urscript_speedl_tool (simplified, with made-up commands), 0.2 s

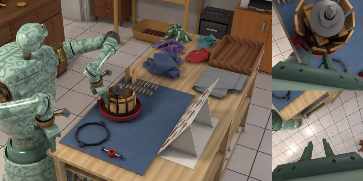R -327 1003 1052, 1 100 1, 71 0 -70, 34. L -156 1176 1600, 27 95 15, 46 1 -89, 37. Base. Camera 1297, 1 57 82, 100 -1 0

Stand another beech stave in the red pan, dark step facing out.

right: speedl(in_tool([0.000, 0.000, 0.000, 0.00, 0.00, 0.00]), a=5)
right: rq_move(176)
left: speedl(in_tool([0.000, 0.000, -0.003, 0.01, 0.01, 0.00]), a=5)
left: rq_move(137)
set_base([0.000, 0.000, 0.00])
